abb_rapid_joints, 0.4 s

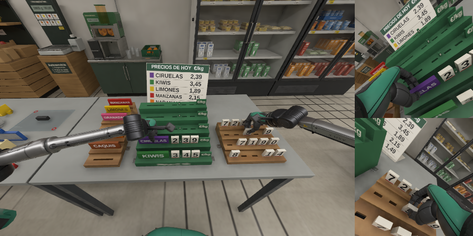R joints 75 66 -87 96 -124 40 -141, 573 -304 88, 7 3 -100, 99 10 7, 9, tips 15 34 124, 24 58 126, 7 58 126, -10 40 66, -22 40 59. L joints 59 57 -73 127 27 -81 78, 458 159 109, 7 1 -100, -99 -14 -7, 11, tips 16 -33 124, 24 -59 126, 7 -59 125, -10 -42 56, -22 -41 51. Torso joints 301. Base. Head 6 38. Camera 116 9 544, 74 8 -67, 11 -99 -1
T_ROB_R: MoveAbsJ [74.8,65.6,-87.0,95.9,-123.8,40.4,-140.8], vmax, fine, tool0;
T_ROB_R: g_MoveTo 9.4;
T_ROB_R: Set_thumb [14.9,33.8,124.3];
T_ROB_R: Set_index [24.3,57.8,125.7];
T_ROB_R: Set_middle [6.6,58.5,125.6];
T_ROB_R: Set_ring [-9.9,40.3,65.7];
T_ROB_R: Set_little [-21.5,39.5,59.3];
T_ROB_L: MoveAbsJ [59.3,56.6,-73.4,126.7,27.4,-80.9,78.5], vmax, fine, tool0;
T_ROB_L: g_MoveTo 11.0;
T_ROB_L: Set_thumb [15.7,-33.2,124.4];
T_ROB_L: Set_index [24.2,-58.9,125.7];
T_ROB_L: Set_middle [6.8,-59.4,124.9];
T_ROB_L: Set_ring [-10.2,-42.2,55.9];
T_ROB_L: Set_little [-21.8,-41.4,50.8];
Set_torso [301.4];
Set_base [0.0,0.0,0.0];
Set_head [6.1,37.9];

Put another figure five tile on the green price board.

T_ROB_R: MoveAbsJ [74.8,65.5,-87.0,95.8,-123.8,40.3,-140.7], vmax, fine, tool0;
T_ROB_R: g_MoveTo 0.0;
T_ROB_R: Set_thumb [16.8,50.0,118.7];
T_ROB_R: Set_index [22.3,50.8,123.0];
T_ROB_R: Set_middle [5.7,52.4,122.9];
T_ROB_R: Set_ring [-9.9,40.3,62.7];
T_ROB_R: Set_little [-20.5,39.5,57.3];
T_ROB_L: MoveAbsJ [64.0,58.3,-70.5,127.9,34.3,-83.1,75.4], vmax, fine, tool0;
T_ROB_L: g_MoveTo 21.3;
T_ROB_L: Set_thumb [15.7,-29.1,124.4];
T_ROB_L: Set_index [24.2,-65.8,125.7];
T_ROB_L: Set_middle [6.9,-65.3,125.0];
T_ROB_L: Set_ring [-10.2,-41.2,60.0];
T_ROB_L: Set_little [-21.8,-40.4,53.8];
